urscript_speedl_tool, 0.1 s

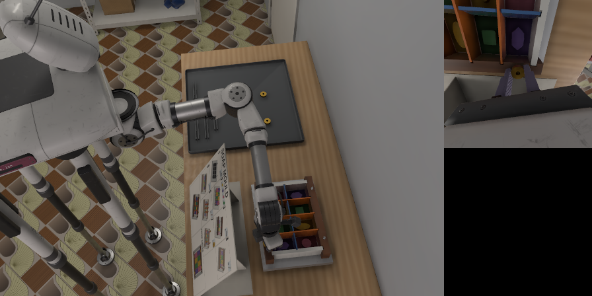R 61 1253 483, 0 100 0, 36 0 -93, 25. Base. Camera 1336, -6 82 57, 100 7 0

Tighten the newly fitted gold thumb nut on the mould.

speedl(in_tool([0.000, 0.000, 0.000, -0.01, 0.03, 1.90]), a=5)
rq_move(211)
set_base([0.000, 0.000, 0.00])
